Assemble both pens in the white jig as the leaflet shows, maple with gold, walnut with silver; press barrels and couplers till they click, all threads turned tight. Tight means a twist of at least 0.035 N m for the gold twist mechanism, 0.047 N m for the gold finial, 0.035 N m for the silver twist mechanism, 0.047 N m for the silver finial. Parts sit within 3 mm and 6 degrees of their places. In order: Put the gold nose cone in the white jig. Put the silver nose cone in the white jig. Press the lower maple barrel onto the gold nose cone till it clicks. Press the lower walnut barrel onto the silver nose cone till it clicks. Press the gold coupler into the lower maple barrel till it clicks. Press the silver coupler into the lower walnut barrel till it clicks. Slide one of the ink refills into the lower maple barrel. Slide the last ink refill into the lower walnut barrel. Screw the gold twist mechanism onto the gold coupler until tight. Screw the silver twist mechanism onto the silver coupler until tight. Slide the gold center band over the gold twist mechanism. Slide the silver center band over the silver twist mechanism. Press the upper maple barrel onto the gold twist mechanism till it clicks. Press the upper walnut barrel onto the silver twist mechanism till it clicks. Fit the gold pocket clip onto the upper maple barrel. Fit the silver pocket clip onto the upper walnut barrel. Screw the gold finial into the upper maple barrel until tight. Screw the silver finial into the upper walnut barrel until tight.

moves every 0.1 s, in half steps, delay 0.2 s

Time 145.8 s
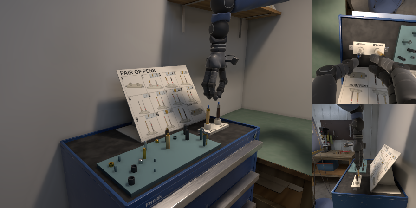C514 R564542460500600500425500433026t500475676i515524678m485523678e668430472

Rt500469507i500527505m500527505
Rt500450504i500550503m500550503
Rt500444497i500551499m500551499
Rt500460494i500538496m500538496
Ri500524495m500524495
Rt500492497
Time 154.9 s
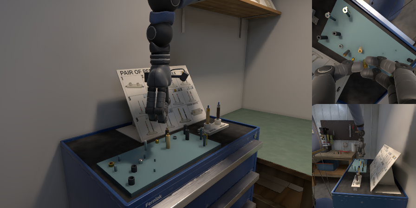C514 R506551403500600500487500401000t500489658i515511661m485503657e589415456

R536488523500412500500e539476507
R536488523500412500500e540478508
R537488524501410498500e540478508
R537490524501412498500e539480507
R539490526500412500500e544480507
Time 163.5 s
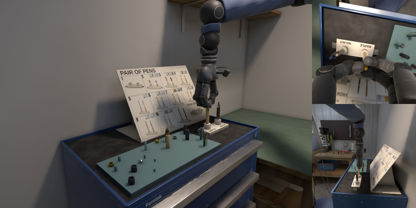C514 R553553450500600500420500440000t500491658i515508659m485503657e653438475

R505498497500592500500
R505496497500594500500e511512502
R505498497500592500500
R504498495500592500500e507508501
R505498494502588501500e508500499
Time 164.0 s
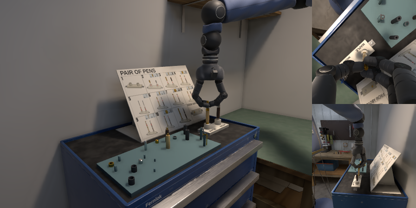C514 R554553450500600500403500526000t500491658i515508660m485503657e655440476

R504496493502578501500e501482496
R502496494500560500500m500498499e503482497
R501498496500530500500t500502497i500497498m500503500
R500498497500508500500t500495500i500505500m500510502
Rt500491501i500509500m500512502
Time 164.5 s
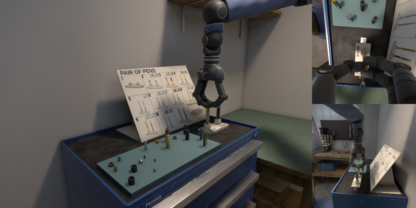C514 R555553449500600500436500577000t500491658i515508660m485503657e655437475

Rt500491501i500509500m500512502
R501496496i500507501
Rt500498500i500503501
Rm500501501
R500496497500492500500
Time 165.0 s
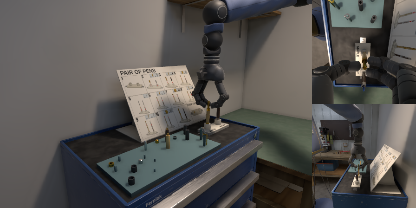C514 R555553449500600500436500577014t500481659i515518660m485517660e655437475

R498496499500468500500i500499500
R497496500500442500500
R496496499500422500500e498492499
R494496500500412500500
R493496499500406500500
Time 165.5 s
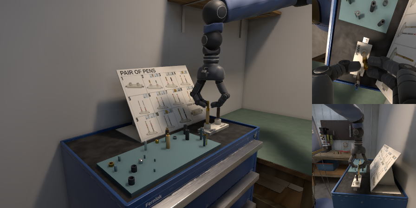C514 R554553449500600500411500546013t500481659i515517660m485517660e655436475

R494496498501404498500e493490499
R494494498501408498500
R494494495500406500500
R497496495500406500500e498494499
R497496495500406500500
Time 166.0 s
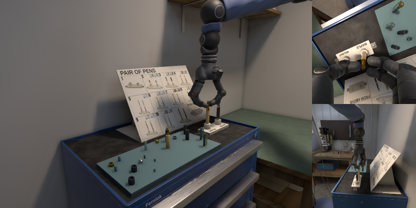C514 R553553450500600500409500458013t500481659i515517660m485517660e652434475

R495494493500406500500e494490498
R497494492500406500500e497488497
R498494490500406500500e497490497
R499496489500406500500e498494499
R501496490500406500500e498494499
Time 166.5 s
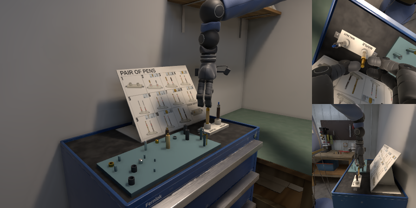C514 R552552449500600500469500405013t500481659i515517660m485517660e651430474

R502496491500406500500e500492497
R502494491500406500500e501494498
R504494490500406500500e504494498
R505496491500406500500e504492498
R507496492500406500500e504494498
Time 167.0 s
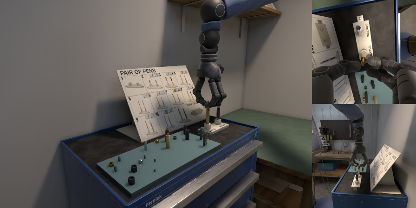C514 R552552447500600500563500423013t500481659i515517660m485517660e650427473

R505494494502406501500e507494498
R505494494502408501500e505494497
R507494495500408500500e505494497
R507496498500406500500e505494497
R506496500500406500500
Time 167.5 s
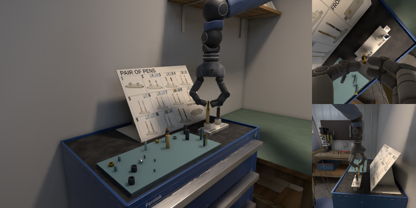C514 R554551446500600500600500502013t500481659i515517660m485517660e651423472

R506494500500406500500
R506496500501406498500e504494498
R506496500501408498500
R504494501500410500500e505492497
R503494503500410500500
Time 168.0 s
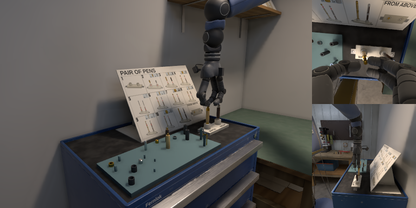C514 R555551447500600500560500580013t500481659i515517660m485517660e651421471

R502496504500414500500
R500496503500426500500e512524508
R500496500500442500500
R501498498500470500500
hold
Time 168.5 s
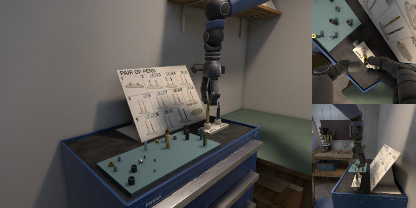C514 R556550448500600500490500600013t500481659i515517660m485517660e653422471

R500496497
hold
hold
R502496501
R503496503t500505500i500495500m500495500
hold
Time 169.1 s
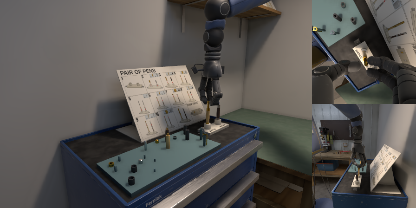C514 R556550449500600500487500599013t500481659i515517660m485517660e653422471

R500498497t500505500i500495500m500495500
Rt500504500i500495500m500494500
Rt500504500i500495500m500495500
Rt500499499i500499499m500499499
Rt500502497i500497497m500499498
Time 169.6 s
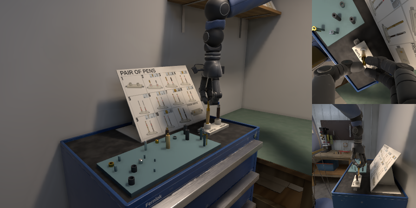C514 R556550449500600500487500599000t500487659i515511661m485509661e654422471

Rt500505496i500494496m500497497
R500496497500506500500t500508495i500493496m500495497
R501496496500530500500t500507496i500494497
R501496493501556498500t500505498i500494498m500498500
R499498489501576498500m500500501
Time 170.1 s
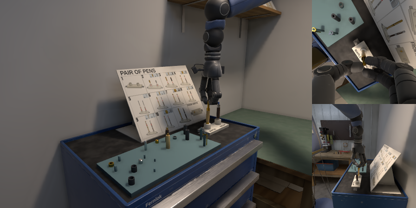C514 R556550449500600500498500600000t500488658i515511660m485505657e654423472

R498498487500588500500t500505497i500493496e502512504
R496498489502588501500t500506496i500492496m500499499e505510504
R495498490502588501500t500507496m500498499e500512503
R495496490500592500500t500507495i500491495e502512504
R495496490500592500500e499512504
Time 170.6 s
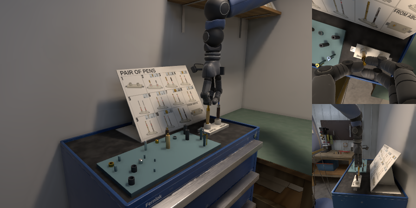C514 R555550447500600500570500571000t500488658i515511661m485505657e653425472

R494498492500590500500t500508495i500490495m500498499e499512504
R495498493500590500500e499514504
R495498496500594500500e502514504
R494498498500594500500
R493496499500594500500e502514504
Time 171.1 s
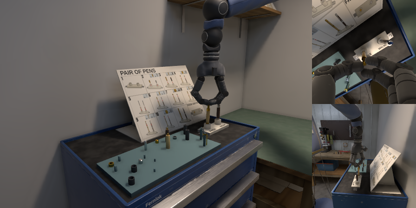C514 R554550446500600500600500490000t500489658i515512661m485503657e651427473

R493496499502594501500
R494498500502592501500e505514504
R496498502500594500500
R497498503500596500500e503512503
R499498502502594501500
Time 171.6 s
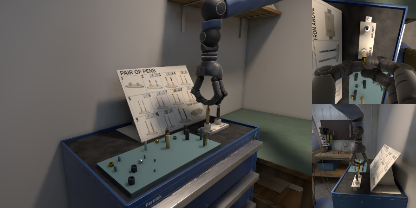C514 R552550447500600500554500416000t500489658i515512661m485503657e651431474

R499496502502594501500e506512502
R500496503500596500500
R500498503500594500500e510510504
R502498504502592501500i500489494
R503496503502592501500
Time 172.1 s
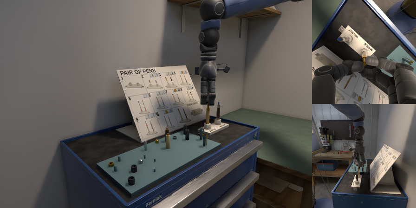C514 R552550448500600500465500406000t500489658i515512661m485503657e652433474

R506498502500594500500e509516502
R506498502500596500500
R506496500500594500500e511512502
R507498498500592500500
R507498498503594500500e509510502
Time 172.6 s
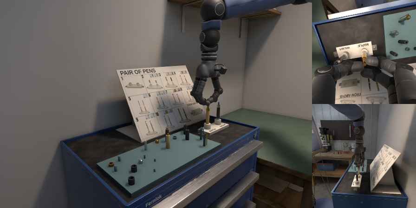C514 R553550450500600499405500469000t500489658i515512661m485503657e654436475

R507496495501594498500
R505496494500594500500e511510502
R505498494500592500500e510504501
R505498494500580500500e505482497
R505496494500560500500t500506497i500492496e501480496
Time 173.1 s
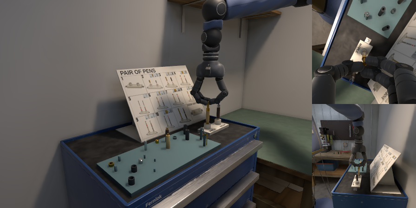C514 R555550450500600500417500556000t500489658i515512661m485503657e656438475

R502496494500532500500t500502499i500497499
R501498496500510500500t500499500i500501500m500501500
Rt500497500i500502500m500503500
Rt500496500i500504500m500504500
Rt500495500i500505500m500506501
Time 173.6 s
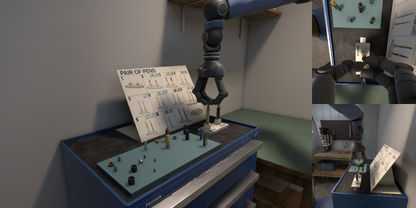C514 R555550449500600500436500577000t500487659i515512661m485504657e656435475

Rt500495500i500505500m500510502
Rt500497500i500503499m500509502
Ri500501499m500507502
R500496497
R500496497500494500500m500502501
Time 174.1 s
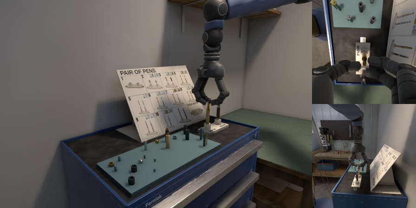C514 R555551449500600500436500577012t500482659i515518660m485515659e656435475

R498496499500470500500
R496498499502444501500
R496498499502424501500e497494497
R496496499501412498500
R494496498501408498500e493492499
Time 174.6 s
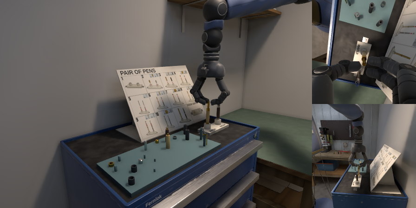C514 R554551450500600500412500547013t500482659i515517660m485516660e655434474

R494496498500406500500
R494496498500406500500e494492498
R495498496500404500500
R494496495500404500500
R495498493501408498500e493492499
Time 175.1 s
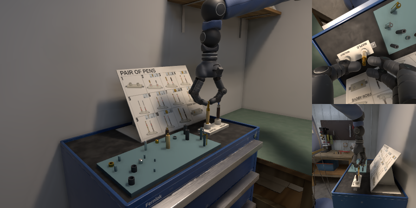C514 R553550450500600500405500468013t500482659i515517660m485516660e653431474

R495498490501406498500e491484498
R496496489500406500500e494490498
R498496490500406500500e498494499
R499496492500406500500e497494497
R501496490500406500500
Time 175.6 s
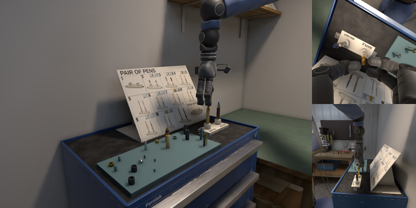C514 R552550448500600500467500406013t500482659i515517660m485516660e651428473

R501496490500406500500e501494498
R502498491500406500500e501492498
R502498491500408500500e501492498
R505496491500406500500e500494497
R507496492501406498500e504494498
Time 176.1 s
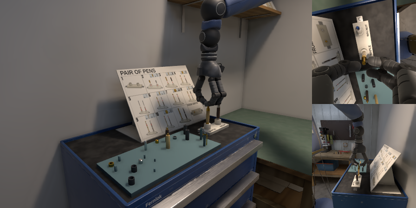C514 R552551447500600500562500421013t500482659i515517660m485516660e650424472

R508498494500406500500e503494497
R507498495500406500500e507494498
R505496497500406500500e507494498
R505498497500406500500
R505496497500408500500e508494499
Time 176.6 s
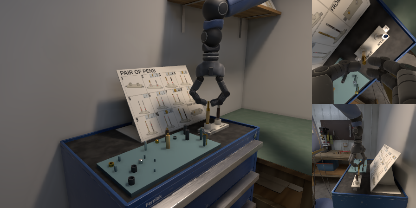C514 R554551446500600500600500501013t500482659i515517660m485516660e650421471

R506496500500406500500
R504496501500408500500e507494498
R506498502500410500500
R504496501500410500500e507492498
R504496501500410500500
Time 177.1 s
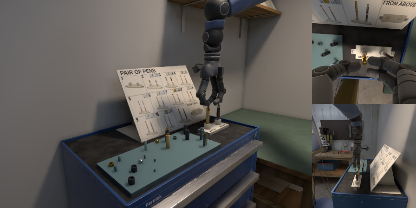C514 R555550447500600500562500579013t500482659i515517660m485516660e651419470

R502496501500412500500
R500498503500424500500e512524508
R500498503500440500500
R503498500500466500500
hold
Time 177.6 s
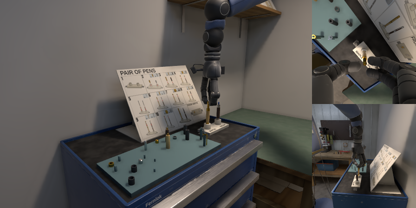C514 R556551448500600499491501600013t500482659i515517660m485516660e652420471

hold
R498496496
hold
R500498497
hold
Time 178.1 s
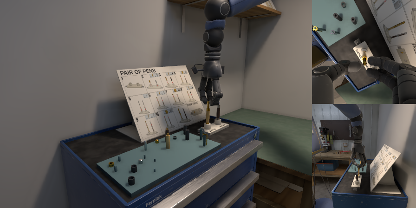C514 R556550448500600500486500599013t500482659i515517660m485516660e652420471

Rt500501500
R500496497t500505500i500495500m500495500
hold
Rt500505500
Rt500504500i500495500m500495500
Rt500503500i500495500m500495500
Rt500499500i500499500
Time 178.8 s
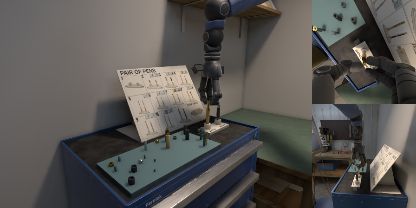C514 R556550448500600500487500599003t500487659i515513660m485512660e652420471

Rt500501498i500499498m500500499
Rt500504496i500496497m500499498
Rt500508495i500494496m500496497
hold
R501498496502516501500t500507497i500494497m500497499
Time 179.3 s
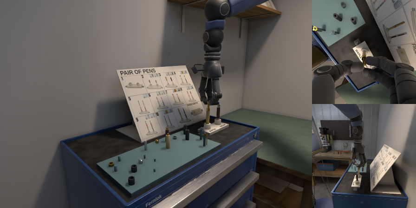C514 R556550448500600500487500599000t500488658i515512660m485508659e652420471

R500498494502542501500t500503499i500495499m500501501
R501496493500566500500i500495498
R499498492500582500500t500503498i500494498
R498498490500588500500t500505497i500493497m500499500e497512503
R498498490500590500500m500499499e496508502
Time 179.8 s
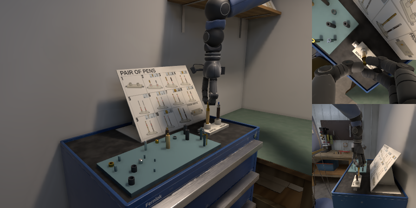C514 R556550448500600500525500597000t500489658i515512660m485506658e653423472

R498498490500592500500t500506496i500492496m500498499e497512503
R497498492500590500500t500507495i500491495m500498498e499514504
R495498493500588500500m500498499e499514504
R494498495500590500500t500508495i500490495m500498499e499514504
R494498495500594500500t500508496e499514504
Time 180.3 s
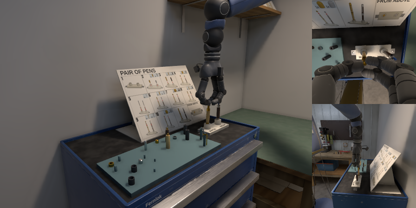C514 R555550446500600500590500544000t500489658i515512660m485504657e651424472

R493498496500594500500e503514505
R494498498500594500500e502514504
R496498499502594501500
R494498500502594501500
R496498502500594500500e502512504
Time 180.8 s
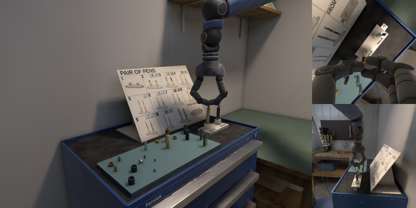C514 R553550446500600500590500457000t500489658i515512660m485504657e651427473

R496498502500594500500
R496498502500594500500e505512504
R497498503502594501500
R500498503502592501500e510514504
R502498504500592500500
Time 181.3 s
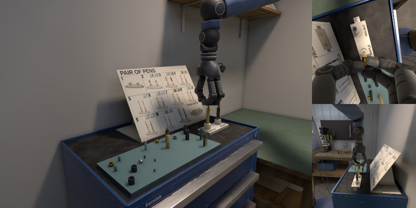C514 R552550448500600500521500402000t500489659i515512661m485504657e651430474

R502498504500592500500e510514504
R502498501502594501500
R503498503502596501500e509514502
R504498501500594500500
R506498500500594500500e513512503
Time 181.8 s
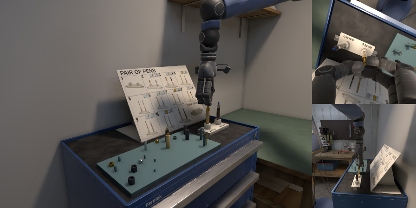C514 R552550449500600500436500423000t500489659i515512661m485504657e652433474

R507498501502594501500
R507498498502594501500e511514502
R507498498500594500500
R505498497500594500500e509512502
R505498494500594500500i500488494m500498499
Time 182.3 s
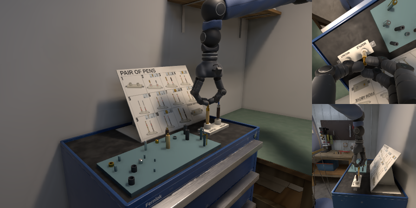C514 R554550450500600500400500504000t500489659i515512661m485504657e655436475

R507498492500586500500e503492497
R507498492500574500500e504480495
R502498494500550500500t500504498i500494497m500499500e503488497
R501498496500522500500t500501500i500499500m500501500
Rt500498500i500502500m500502500
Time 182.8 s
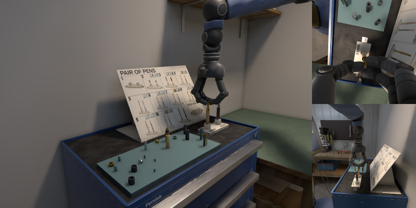C514 R555550449500600500432500574000t500489659i515512661m485503657e655433474

Rt500497500i500503500m500503500
Rt500495500i500505500m500504500
Rt500493500i500506500m500509501
Rt500495500i500503500m500509502
Ri500500499m500508503
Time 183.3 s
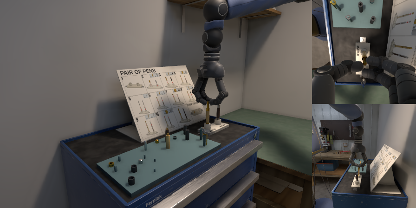C514 R555551449500600500436500577003t500486659i515516661m485507657e655433474

Rm500505502
hold
R500496497500486500500
R498496499500460500500
R497498500500436500500e496498499
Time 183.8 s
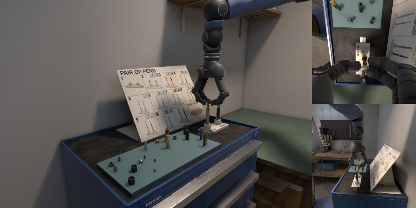C514 R555551449500600500435500576013t500482659i515517660m485516660e655433474

R496498499501420498500
R494496498500412500500e496492499
R494496498500408500500
R494496498502406501500
R494498498500406500500e494492498
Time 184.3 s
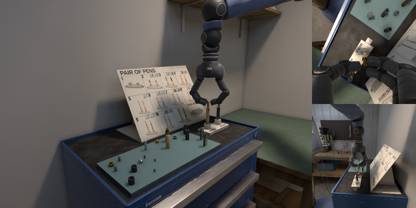C514 R554551450500600500401500516013t500482659i515517660m485516660e653431474

R494496495500406500500
R494496492500406500500e494488498
R494496492500404500500
R497496492501404498500
R499498492501406498500e496494499
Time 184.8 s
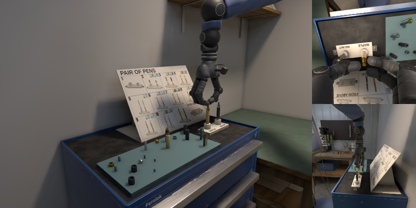C514 R552550449500600500427500432013t500482659i515517660m485516660e651428473

R499496492500406500500
R498496490500406500500e497490497
R501496490500406500500e495488496
R501496490500406500500e500492497
R504496490500406500500e500494497
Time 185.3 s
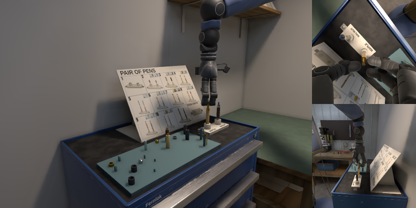C514 R552550448500600500500500400013t500482659i515517660m485516660e650425472

R505498491500406500500e501494498
R504496493500404500500e504494498
R505496494500406500500e504494498
R507496495500406500500e507494498
R507496495500404500500e507494498
